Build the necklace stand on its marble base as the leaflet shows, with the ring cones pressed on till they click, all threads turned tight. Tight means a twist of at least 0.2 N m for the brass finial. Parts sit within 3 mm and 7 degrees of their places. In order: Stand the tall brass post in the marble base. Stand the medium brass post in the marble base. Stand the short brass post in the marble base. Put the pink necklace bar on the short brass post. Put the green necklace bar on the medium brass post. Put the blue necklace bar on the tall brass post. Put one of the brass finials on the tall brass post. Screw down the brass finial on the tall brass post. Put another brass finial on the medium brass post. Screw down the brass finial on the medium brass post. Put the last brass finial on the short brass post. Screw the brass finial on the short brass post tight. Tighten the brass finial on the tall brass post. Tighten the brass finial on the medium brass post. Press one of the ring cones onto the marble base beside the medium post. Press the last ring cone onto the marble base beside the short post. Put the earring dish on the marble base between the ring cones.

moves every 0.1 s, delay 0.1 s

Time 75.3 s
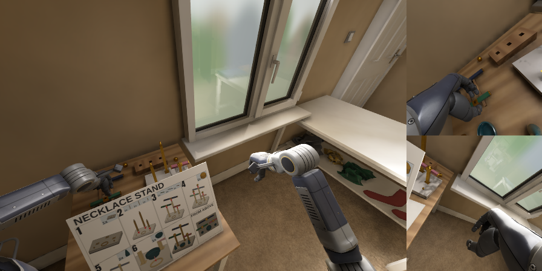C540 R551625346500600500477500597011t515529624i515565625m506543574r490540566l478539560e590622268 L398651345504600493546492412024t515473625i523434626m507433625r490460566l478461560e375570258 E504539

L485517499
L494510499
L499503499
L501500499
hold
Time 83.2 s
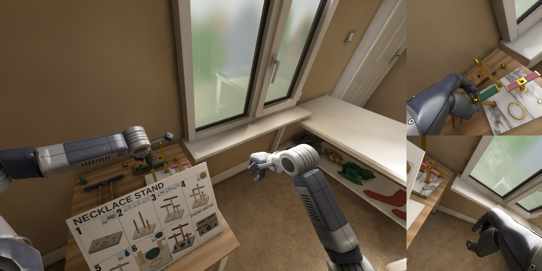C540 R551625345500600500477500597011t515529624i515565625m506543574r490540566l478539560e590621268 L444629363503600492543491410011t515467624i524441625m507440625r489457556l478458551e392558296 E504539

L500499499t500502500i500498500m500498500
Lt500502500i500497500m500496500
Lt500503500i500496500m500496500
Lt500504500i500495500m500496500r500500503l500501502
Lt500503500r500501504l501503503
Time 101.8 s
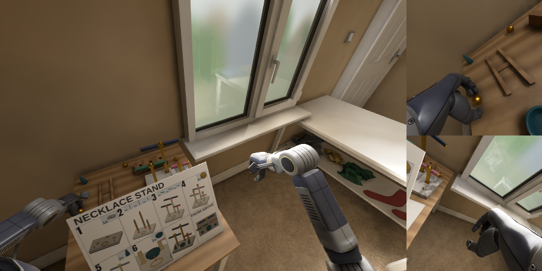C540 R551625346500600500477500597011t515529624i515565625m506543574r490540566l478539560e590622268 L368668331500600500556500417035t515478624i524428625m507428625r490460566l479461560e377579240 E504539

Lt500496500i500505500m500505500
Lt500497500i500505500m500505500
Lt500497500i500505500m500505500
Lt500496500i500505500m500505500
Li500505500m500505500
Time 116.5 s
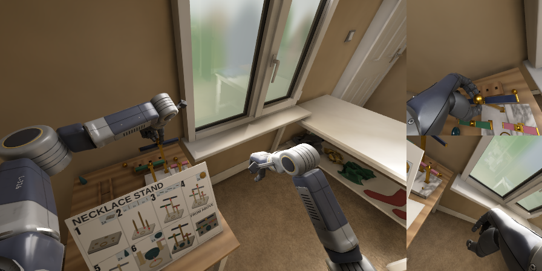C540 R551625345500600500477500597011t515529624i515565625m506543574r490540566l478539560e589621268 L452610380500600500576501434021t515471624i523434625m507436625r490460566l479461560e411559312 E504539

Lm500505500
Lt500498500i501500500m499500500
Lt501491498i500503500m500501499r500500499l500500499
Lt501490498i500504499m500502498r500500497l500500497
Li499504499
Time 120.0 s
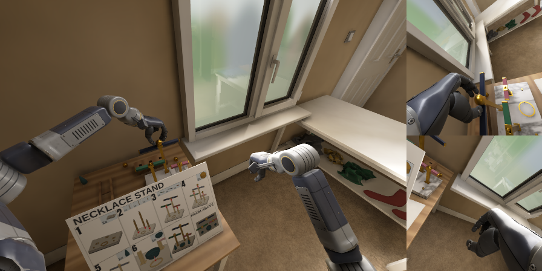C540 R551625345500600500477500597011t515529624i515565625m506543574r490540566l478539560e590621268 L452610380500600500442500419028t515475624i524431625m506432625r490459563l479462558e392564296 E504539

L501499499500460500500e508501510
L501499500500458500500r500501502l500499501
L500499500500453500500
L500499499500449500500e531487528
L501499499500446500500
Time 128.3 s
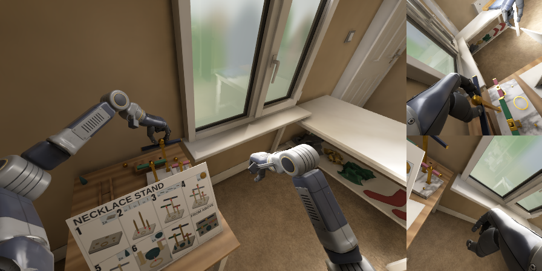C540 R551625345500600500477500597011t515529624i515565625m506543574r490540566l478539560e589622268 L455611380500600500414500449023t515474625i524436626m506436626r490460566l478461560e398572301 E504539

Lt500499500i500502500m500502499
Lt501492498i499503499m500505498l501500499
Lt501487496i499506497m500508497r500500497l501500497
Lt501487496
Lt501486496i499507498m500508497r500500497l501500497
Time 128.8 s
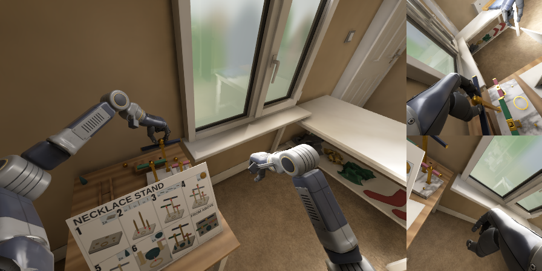C540 R551625345500600500477500597011t515529624i515565625m506543574r490540566l478539560e589622268 L455611380500600499414500449018t515472624i524439625m506438626r490460564l479461558e398572301 E504539

Lt501487497r500500497l501500498
Lr500500497l500500498
Lr500500497l500500498
hold
Lr500499497l500499498
L499499498
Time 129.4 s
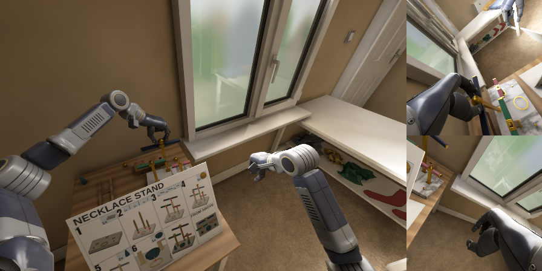C540 R551625345500600500477500597011t515529624i515565625m506543574r490540566l478539560e589622268 L455611380500600500414500449018t515472625i524440626m507439626r491460559l479461554e398572301 E504539

L498499498
L496499498r499499499l500499499
L496499498
L496499497
L497499497t500486496r500499499l500499499
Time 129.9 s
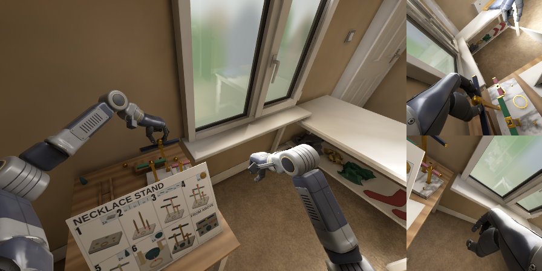C540 R551625345500600500477500597011t515529624i515565625m506543574r490540566l478539560e589622268 L454611380500600500414500449018t515472625i524440626m507439626r490459557l479459552e398572300 E504539

L498499498
hold
hold
L500499499500520501500
L500499499500539501500
L501499499500545500500t501484496i499507498m499508497r500499500
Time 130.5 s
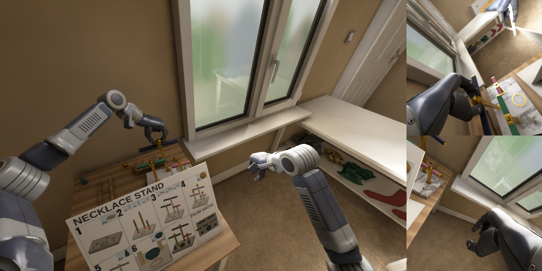C540 R551625345500600500477500597011t515529624i515565625m506543574r490540566l478539560e589622268 L453611380499600500409499459018t515472624i524439626m507438626r490458556l478458551e399572302 E504539

L500500499500543500500t501485496e545483532
L500499498500530500500t500494499i499503499m500503499
L500499498501513501500t500501500i500499500m501500500r500501500
Lt500502500i500498500m501498500
L499499498500500500500t500503500i500497500m500497500
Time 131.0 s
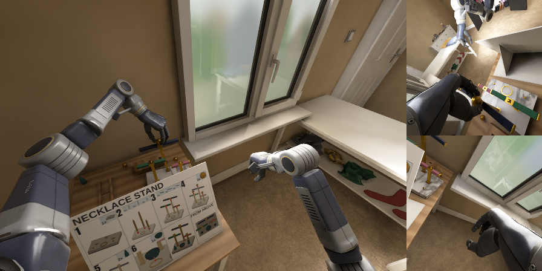C540 R551625345500600500477500597011t515529624i515565625m506543574r490540566l478539560e589621267 L453610380500600500402500519019t516473625i524439626m506438626r490458556l478458551e415567314 E504539

L499500499500487500500t500504500i500496500m500496500
L499500499500469500500i500494500m500494500r500501502l500501501
L499499498500458500500t499500500r500501506l501502505e459511472
L499498498500454500500m500498500r500501505l500501503
L500499498500453500500m500500499l501502503
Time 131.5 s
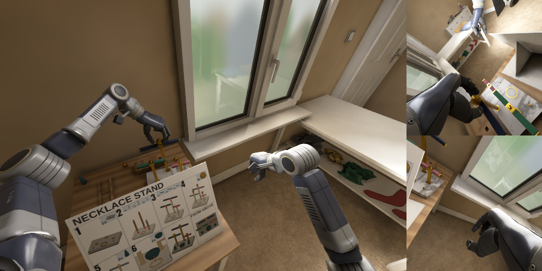C540 R551625345500600500477500597011t515529624i515565625m506543574r490540566l478539560e589621268 L452610380499600500402499481031t515477625i524432626m507431626r490459559l478459553e404570306 E504539

L501499499500454499500r500500502l501502503e477495478
L502499499500456499500r500500502
L502499499500458500500r500500502l500500502
L501500499500458500500r500500502
L500499499500458499500r500500502l500500501
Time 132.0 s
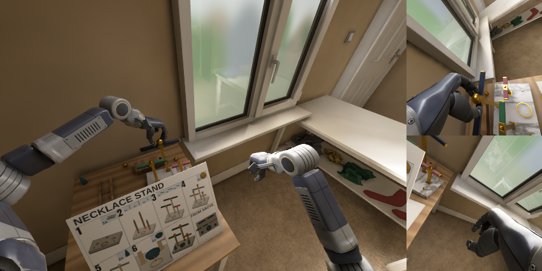C540 R551625345500600500477500597011t515529624i515565625m506543574r490540566l478539560e590622268 L453611380499600499448499415030t515475625i524431626m507431625r490460563l479462558e393567296 E504539

L501499499501457499500r500500502l500500501
L501499499500454500500l500500501
L501499499500451500500
L500499500500447500500e537490531
L500499500500444500500t500497499i499504499m500501500
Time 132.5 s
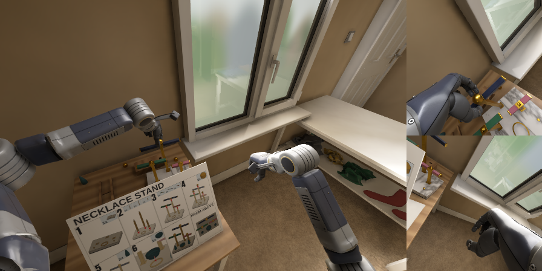C540 R551625345500600500477500597011t515529624i515565625m506543574r490540566l478539560e589622268 L453611380501600499528499404030t515475625i524431626m507431625r490460566l479461559e399559303 E504539

L501499499500459501500t500494499i499507499m500505500
L501499498499482501500t500495500
L499500497499496500500t500499500i500504500m500505500
Lt501502500i500499500m500505500
Lm500505500
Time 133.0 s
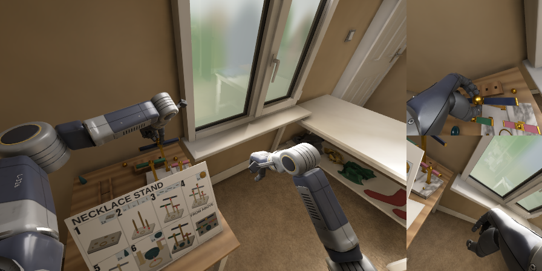C540 R551624345500600500477500597011t515529624i515565625m506543574r490540566l478539560e589621268 L452609380500600500576500435022t514472625i524436625m507436625r490460566l479461559e411557312 E504539

Lm499505500
Lt500498500i500501500m499501500
Lt500492498i500504499m500502498r500500499l500499499
L500499499t500491498r500500497l501500497
L499499499500507500500t500492498i499505499m500503498l501499497e495497497
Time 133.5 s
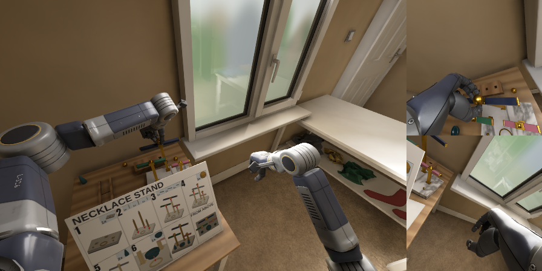C540 R551624345500600500477500597011t515529624i515565625m506543574r490540566l478539560e590621268 L453610380501600500576499435019t515472624i524436625m506440625r490460565l478461558e411557312 E504539

L498499500500529500500t501491498i499506499m499504499r500500497
L497499500500548500500t501490498m499505499r500500497l500500498e462502473
L498499499500553499500t501488497i499507498m500505498l500500498
L500499499500552499500t500486496i499509497r500500497l500499498e470506473
Re499498500 L501499500501548500500t500484495m500505497l500499498e479505479
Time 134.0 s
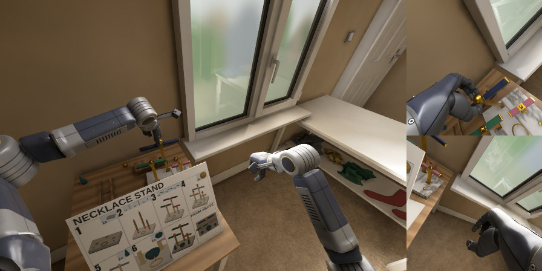C540 R551625345500600500477500597011t515529624i515565625m506543574r490540566l478539560e590622268 L452611380500600498518498402017t516471624i524436625m506442624r491460561l479460554e399559303 E504539

L501499500501544500500m500505498r500499497l500499498
L501498500501542499500l500499498
L501498500500542499500i498510497
L501499499500542500500r499499499l500499499
L502499499501543500500e513515512
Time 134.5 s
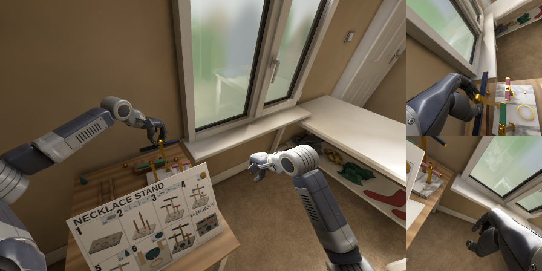C540 R551625345500600500477500597011t515529624i515565625m506543574r490540566l478539560e589622267 L452611381500600498441499419017t516471624i524436625m506442624r491459557l478459552e393567296 E504539

L502499498501546500500
L502499498500548500500t499485496r500499499
L502499498500546500500
L501498498501544500500e541487530
L501499497501538500500t500490497i499507498m500503499
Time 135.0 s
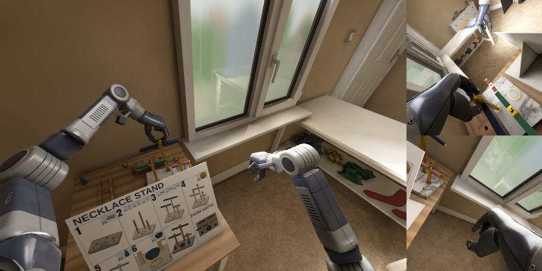C540 R551625345500600500477500597011t515529624i515565625m506543574r490540566l478539560e590621268 L453611380500600499400500490016t515470624i524436625m506442624r490458556l478458551e405571307 E504539

L500498497500523501500t500497499i500502499m500501499
L500498498500508501500t500501500i500499500m500499500
L499499498t500502500i500498500m500498500
L499499498500496500500t500503500i500497500m500497500
L498499497500482500500t500503500i500497500m500496500e477503488
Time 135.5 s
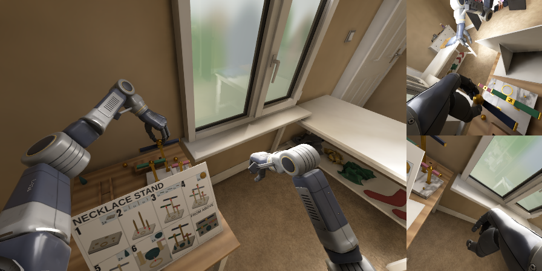C540 R551625345500600500477500597011t515529624i515565625m506543574r490540566l478539560e589621268 L453610380499600500402499518021t515473624i524434625m506440624r490458556l478458551e417566314 E504539

L498499497500467500500
L498500496500459500500t501500500
L499500497500455500500e463504469
L499499499500452500500i500501500
L500499499501454500500e477488478
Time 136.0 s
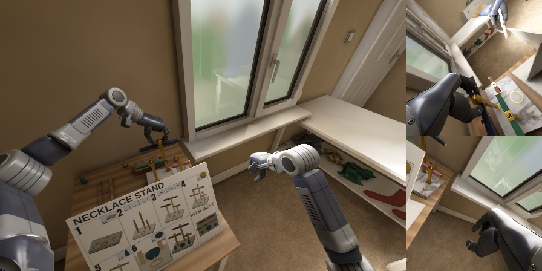C540 R551625345500600500477500597011t515529624i515565625m506543574r490540566l478539560e590621268 L453611380499600499408498462026t516475624i524431625m506435625r490458556l478458551e399569302 E504539

L501499499501457500500m500502499
L501499498501459499500e493475493
L501499498500460499500m500502499e499481499
L500499499500460500500e505497506
L501499499500459500500
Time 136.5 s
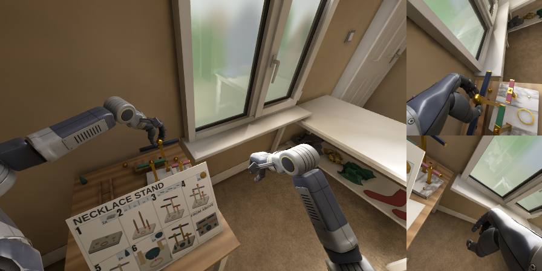C540 R551625345500600500477500597011t515529624i515565625m506543574r490540566l478539560e590622268 L452611380500600499470499405025t516474624i524432625m506436624r490458556l478458551e392560296 E504539

L501500499500455500500
L501499499500451500500e528487526
L501499499500447500500
L501499500500444500500t499500500i500502500m500499501r500502505l500502504e543496532
L501499499500459501500t499496500i500505500m500502501r500502510l501503509
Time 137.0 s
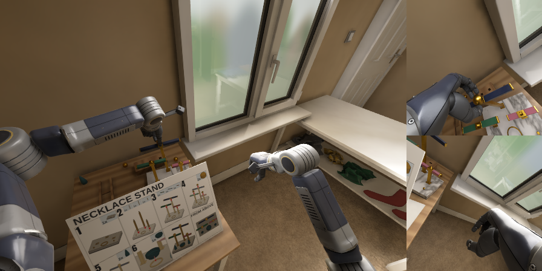C540 R551625345500600500477500597011t515529624i515565625m506543574r490540566l478539560e589621268 L453610380501600499556499417025t516474624i524432625m506437624r490458556l478458551e403556306 E504539

L500499498500482501500
L499500498t500496500i500505500m500504500
Lt500498500i499501500m500501500l500500501
Lt501492498i499504499m500503499r500500498l500500498
Lt502485496i498507498m500505498r500500497
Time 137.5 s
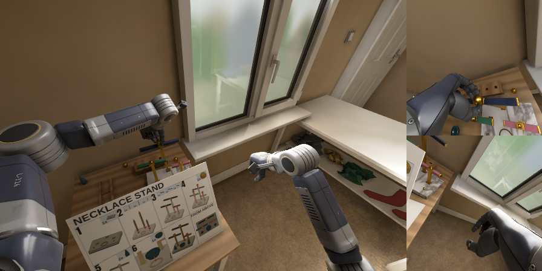C540 R551625345500600500477500597011t515529624i515565625m506543574r490540566l478539560e589622268 L453610380501600500576500435021t515473624i524436626m506439625r490460566l479461560e412556312 E504539

Lt502483495i499508497m500506497r500500497l501500497
Lt502482495i499510497m499508497r500500497l501499497
Lt502483495r500500497
L499499499500507500500r500500497l500500498
L498500499500529500500i498510497r500500497l500500498e477499485
L497500499500548500500
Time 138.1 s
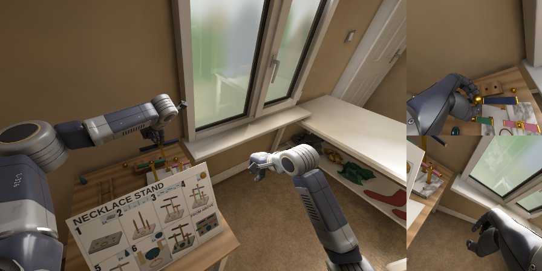C540 R551625345500600500477500597011t515529624i515565625m506543574r490540566l478539560e589622268 L453611380501600500575499434017t515471624i525437625m506440625r490460561l479460555e411556311 E504539

L498499499500553500500t500483495r500499497l500499498e462507470
L499500499500552499500e470505473
L500500500500548499500
Re500501501 L501499500501544499500m501505497r500499499l500499499e486514486
L501499500501542500500
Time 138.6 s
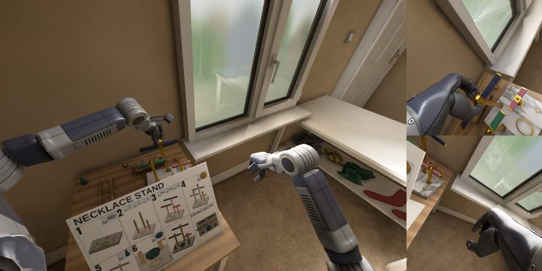C540 R551625345500600500477500597011t515529624i515565625m506543574r490540566l478539560e590622268 L452611380500600499491499400017t516471624i524436625m505441625r490459557l479459552e394559298 E504539

L500499500500542500500
L500499499500542499500t499486496i498509497m500504498r499499499l500499499
L501499499500543499500t500483495i498510497m499506498
L502499499501546500500e522511521
L502499499501548501500t500484495
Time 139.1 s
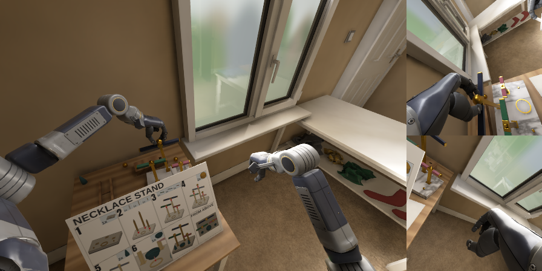C540 R551625345500600500477500597011t515529624i515565625m506543574r490540566l478539560e589621268 L453611380500600499423499436017t515471624i524436625m506440624r490457556l478458551e395569298 E504539

L502499498501547501500
L501500498500545500500
L501499498500538500500t500489497i499507498m500504498
L501499498500522500500t500498500i500502500m500501500
Lt500501500i500499500m500499500
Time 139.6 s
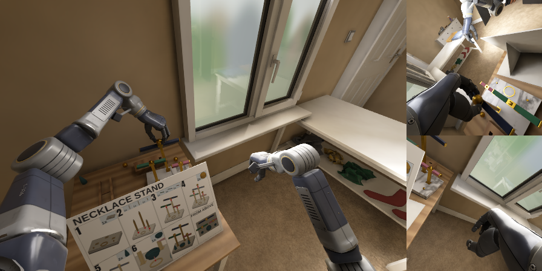C540 R551625345500600500477500597011t515529624i515565625m506543574r490540566l478539560e589621268 L453611380500600499400500507017t515470624i524436625m506440625r490457556l478458551e415568313 E504539

Lt500502500i500497500m500497500
L498499498501495501500t500503500i500496500m500496500e493498497
L498499498500481501500t500503500i500496500m500496500
L498499497500467500500
L498499497500460499500t500501500e460510471
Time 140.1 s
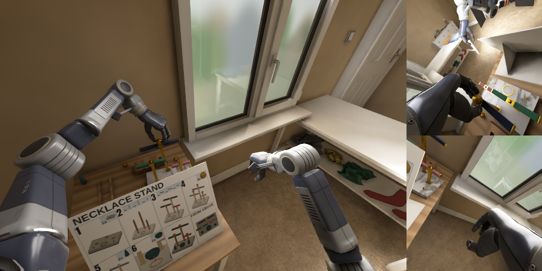C540 R551625345500600500477500597011t515529624i515565625m506543574r490540566l478539560e589621268 L453610380499600499400499507026t515474624i525432626m506436625r490457556l478458551e412567312 E504539

L499499497500456500500m500497500r500501502l500501501
L500500498500453500500
L501500499501454500500l500500501e477489478
L501499499501458499500r500500501l501500501
L501498498500460499500i499501500r500500502l501502502
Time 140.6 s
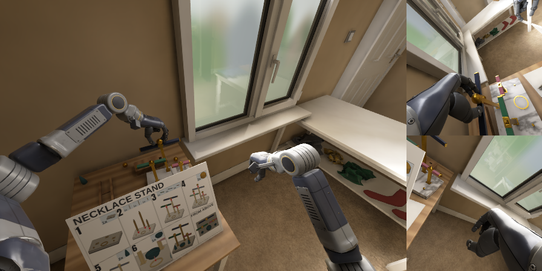C540 R551625345500600500477500597011t515529624i515565625m506543574r490540566l478539560e590621268 L452611380499600499427499432029t515475624i525430626m506432625r490458558l478459552e394568297 E504539

L502499498499460499500r500500504l500501502e499485501
Re500500500 L501499499500459500500m501499500r500500504l501502503e506496507
L501500499500459500500r500500503l501502503
L501499500500455500500r500500502l501501503
L500499500500451500500r500500502
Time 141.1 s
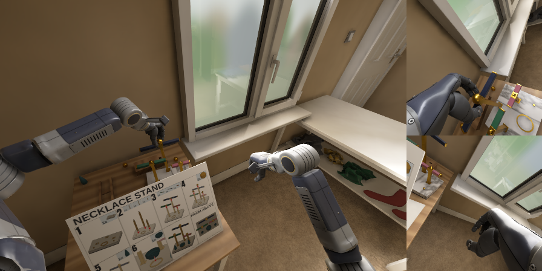C540 R551625345500600500477500597011t515529624i515565625m506543574r490540566l478539560e589622268 L453611380500600499493499400029t515475624i524431626m506431625r490459562l479461556e394562298 E504539

L500499500500447500500r500500502l500500502e535491530
L500499499500444500500t500498500i500503499m500501500r500501503l500500502
L501499499500459501500t500495500i500506499m500504500r500501502
L501500498499482501500i500505500
Lt500496500i500504500m500504500e507497504
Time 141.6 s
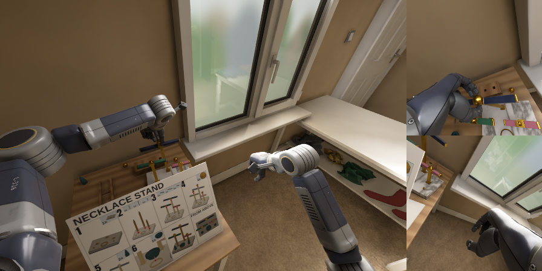C540 R551625345500600500477500597011t515529624i515565625m506543574r490540566l478539560e589622268 L453611380501600500573500432025t515473624i524434625m506433625r490459566l478461559e410559311 E504539

Lt500501500i500498500m500504500
Li500498500m500504500
Lm500504500
Lm500505500
Lm500505500
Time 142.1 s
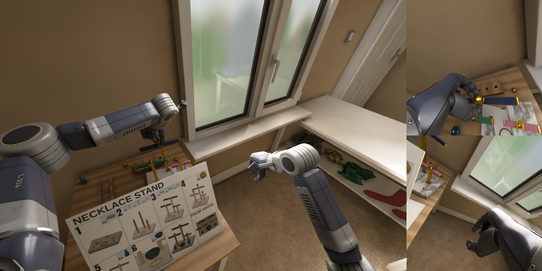C540 R551625345500600500477500597011t515529624i515565625m506543574r490540566l478539560e589621268 L453610380500600499576499435022t514473624i524434626m506439625r490460566l478461559e412558312 E504539

Lt501497500i500502500m500500499
Lt501491498i499504499m500501498r500500498l501499499
L500499499501507500500t501490498i499504499m500502499r500500497l501500497
L498499499501529500500i499504499m499505499r500500497l501500497
L497499499500548499500t500491498i500505499m499506498r500500497e462502473
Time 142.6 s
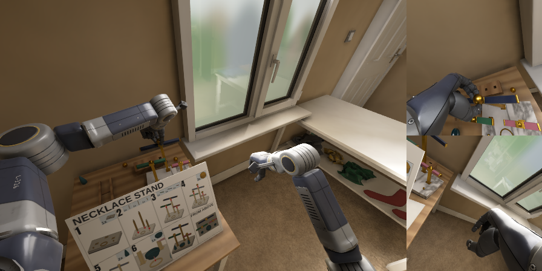C540 R551625345500600500477500597011t515529624i515565625m506543574r490540566l478539560e589621268 L453610380500600500573499432018t515471624i523435625m507440625r490460564l479461558e411558311 E504539

L497499498500553499500t499489497i500506498r500500497l501499498
Re499499501 L499499499500552500500t499487496i499507498m500505497r500500497l500499498e471504473
L501499500501548500500t499486496i499508498m500506498r500500497l500500498
L501499500501544499500t499484495m500506497r500499497l500500498e486512486
L501499500500542499500i499509497l500499498
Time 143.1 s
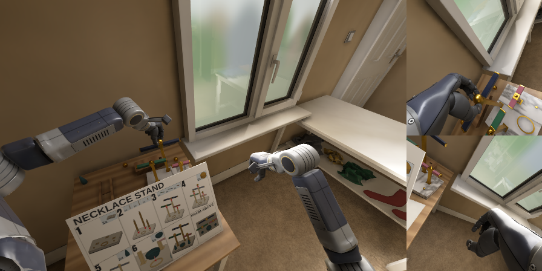C540 R551625345500600500477500597011t515529624i515565625m506543574r490540566l478539560e589622268 L452611380499600499491499400016t516470624i524436625m506442625r490460560l479460554e394561298 E504539

L501498500500542499500r500499498
L501498499500542499500r500499498l500499499
L501498499501543500500e514515513
L501499499501546500500
L501499498501548500500r499499499l500499499
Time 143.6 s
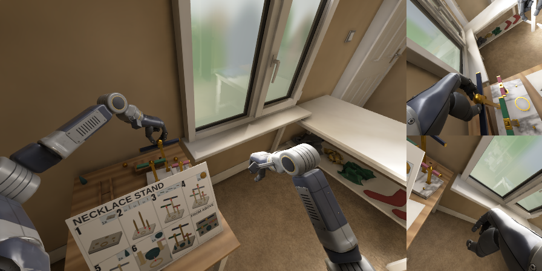C540 R551625345500600500477500597011t515529624i515565625m506543574r490540566l478539560e589622268 L452611380500600499418499443016t515470624i524436625m506442624r490458557l478459552e395570298 E504539

L502498498501546500500
L502499498500543501500e542486532
L501499498500538501500t500489497i499506498m500505498
L500498498500523500500t500497500i500502500m500501500
L500498498500508500500t500501500i500499500m500499500
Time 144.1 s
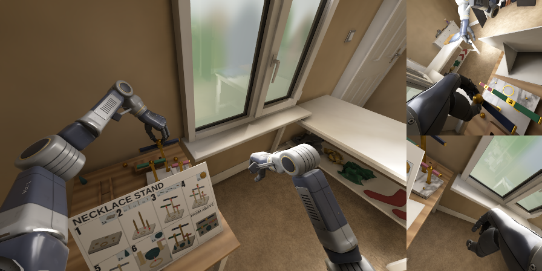C540 R551625345500600500477500597011t515529624i515565625m506543574r490540566l478539560e589622267 L453611380500600500401500516016t515470624i524436625m506442624r489457556l478458551e414567313 E504539

Lt500502500i500498500m500497500
L498499497500497501500t500503500i500497500m500496500
L498499497500482501500t500503500i500497500m500497500e476503486
L499500497500468500500t500502500m500498500
L499500496500461500500i500501500
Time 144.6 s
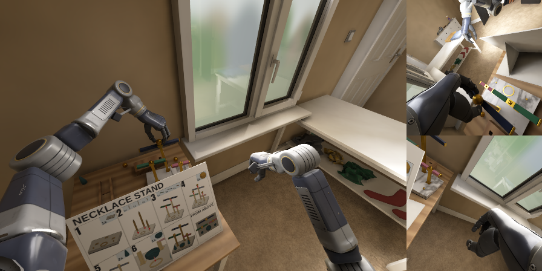C540 R551625345500600500477500597011t515529624i515565625m506543574r490540566l478539560e589622267 L453611380499600499400499501025t514474624i524432625m506437625r489457556l478458551e412567312 E504539

L499499497500456500500i500501500e464504471
L499499499501452500500
L500500499501453499500e476488478
L501499499501457499500m500502499
L501499498500460500500
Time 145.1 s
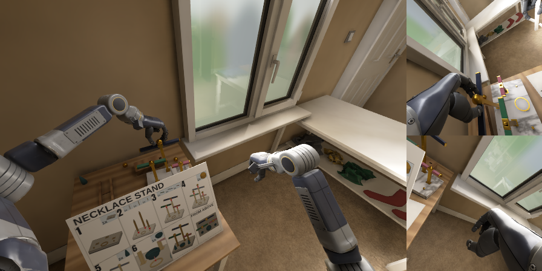C540 R551625345500600500477500597011t515529624i515565625m506543574r490540566l478539560e589622268 L452611380499600499431499428025t514474624i524433625m506435625r489457556l478458551e394567298 E504539

L501499498500460500500e499481499
L501500499500459500500m500502499e504496505
L501499499500459499500
L501499499500456500500
L500499499500452500500
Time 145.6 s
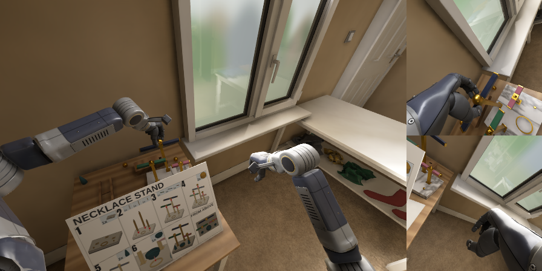C540 R551625345500600500477500597011t515529624i515565625m506543574r490540566l478539560e589622268 L453611380500600499499499400025t514474624i524432625m506437624r489457556l478458551e394560298 E504539

L501499499500447500500e535492530
L501499500500444501500t501499500m500498501r500501502l500501502
L501499499500457501500t501495500i500505500m500502501r501502510l501503509e537496525
L501500498500480500500
Lt500495500i500505500m500504501
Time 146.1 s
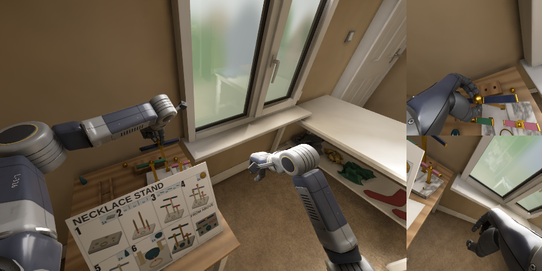C540 R551625345500600500477500597011t515529624i515565625m506543574r490540566l478539560e589622268 L452611380501600500575500434021t515472624i524435625m506437625r490460562l478461557e410556311 E504539

Lt500501500i499500500m500504501
Lt501494498i499503499m500501499
Lt501487496i499506498m500503497r500500497l500500498
Lt501486496m500503497l501500497
Lt501488497i499506498m500504498r500500497
